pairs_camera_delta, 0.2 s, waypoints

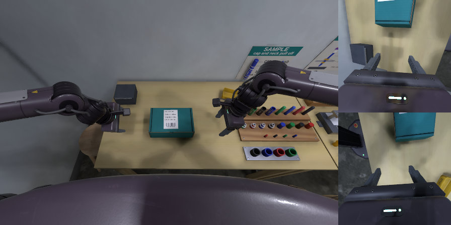R 225 54 610, -16 52 84, 1 -85 53, 80. L -211 39 633, 15 20 97, 1 98 -20, 80. Base. Head 0 58. Camera 1529, 0 -53 -85

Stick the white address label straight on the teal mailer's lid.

done
